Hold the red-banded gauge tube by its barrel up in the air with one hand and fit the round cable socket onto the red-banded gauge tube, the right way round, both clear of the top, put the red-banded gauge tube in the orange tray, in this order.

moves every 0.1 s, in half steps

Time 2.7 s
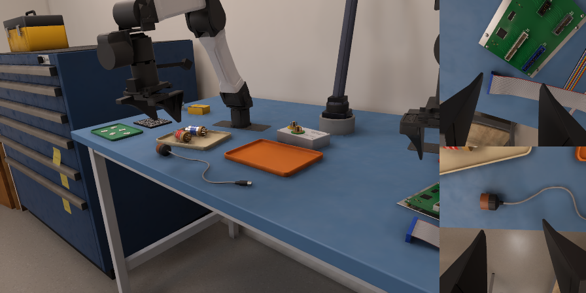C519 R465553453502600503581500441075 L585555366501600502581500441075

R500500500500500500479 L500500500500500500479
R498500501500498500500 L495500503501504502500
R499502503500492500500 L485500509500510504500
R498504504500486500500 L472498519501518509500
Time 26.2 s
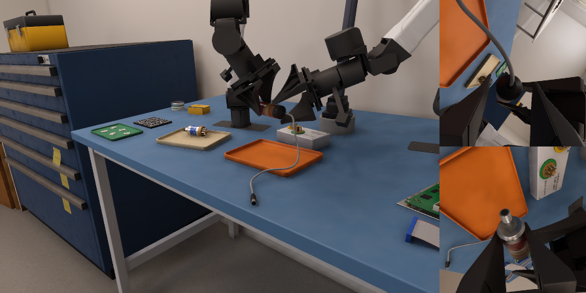C519 R527550450552585487577461550031 L530549437408534517462411473055

R503494486 L515482514
R502496492495498499500 L535476512501502502500
R503508498489492509500 L546472496
R507524500481486516500 L547476477
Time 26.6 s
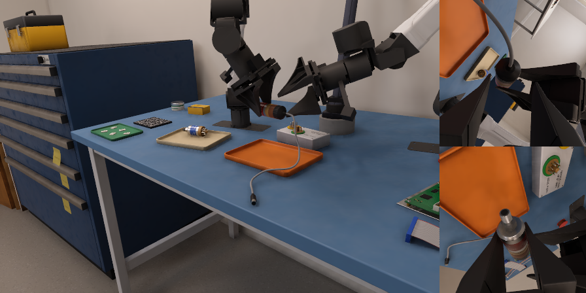C519 R527551448551585484577464553031 L535544439407532519464411473056

R511540503477480523500 L539486453
R511550503473478525500 L532496432
R510564501473478528500 L524504416
R507572500473478525500 L519506414
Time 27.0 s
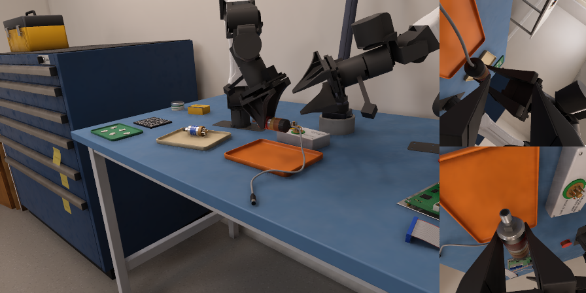C519 R529561449538590477573486567031 L540542427407532519464411473056

R506570499477482521500 L513506429
R503558498483486515500 L508504451
R502540496 L504504472
R501526495
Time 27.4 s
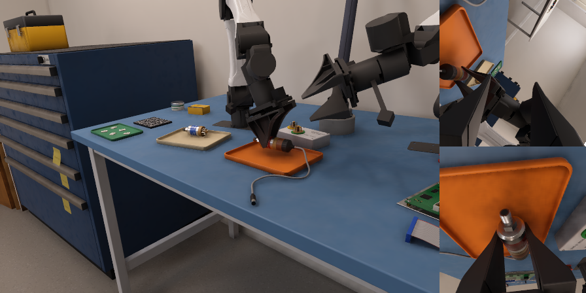C519 R529573450531591472567500574031 L542543417407532519463411473056

R501518495
R503518498
R503516498
R502516499
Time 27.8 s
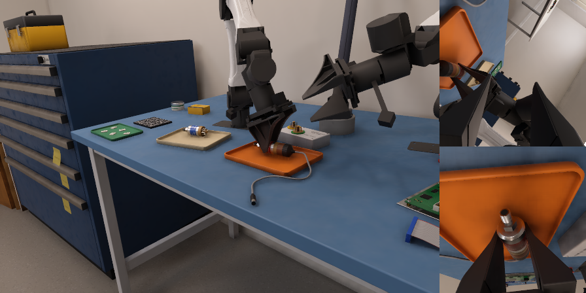C519 R529575449531590471567501574031 L542543416407532519463411473056

hold
hold
hold
R500510507504500502517
R500504504
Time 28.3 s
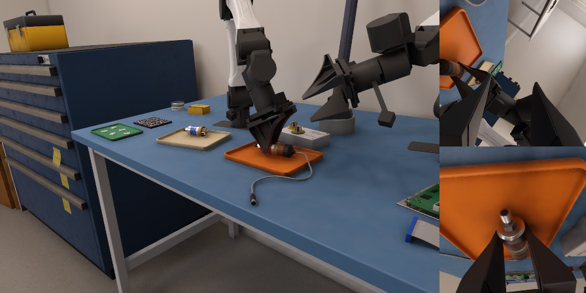C519 R529575448531590469567502574040 L542543416407532519463411473056

R499490505
R497474507
R492450507
R487430510
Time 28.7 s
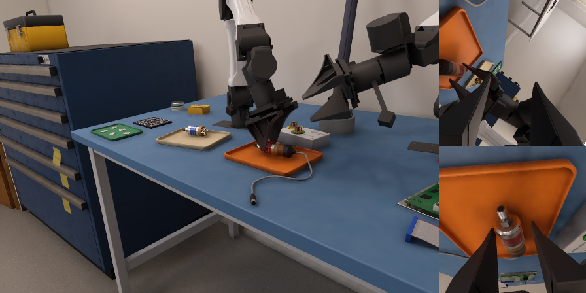C519 R529572450530591472567501574048 L542543416407532519463411473056

R480422514
R478428518
R481444519
R485462514
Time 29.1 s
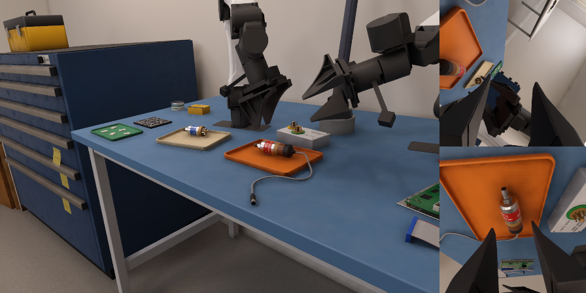C519 R525559453530591471567501574048 L542543416407532519463411473056

R491478508
hold
hold
hold
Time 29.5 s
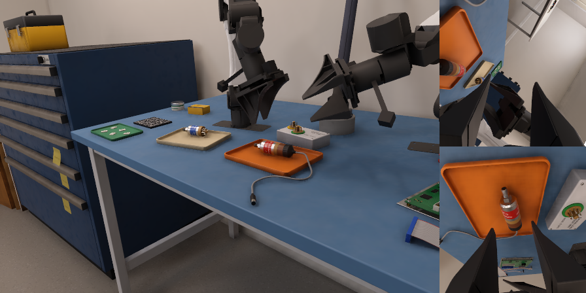C519 R524557454530591471567501574048 L542543416407532519463411473056

hold
hold
hold
hold
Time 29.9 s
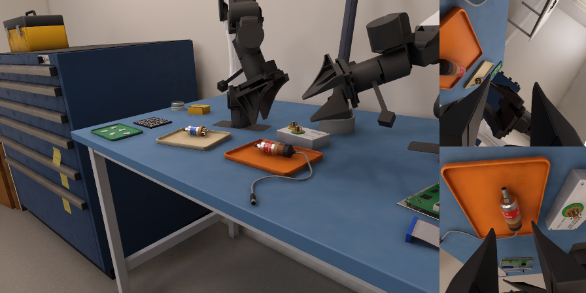C519 R524557454530591471567501574048 L542543416407532519464411473056

hold
hold
hold
hold
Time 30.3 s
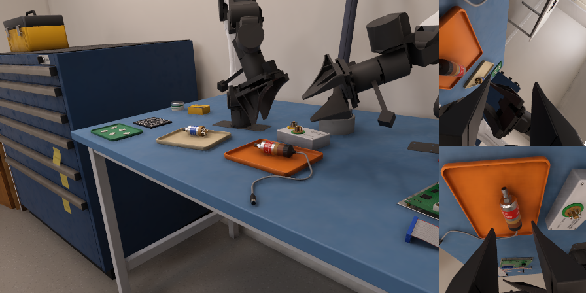C519 R524557454530591471567501574048 L542543416407532519464411473056

done
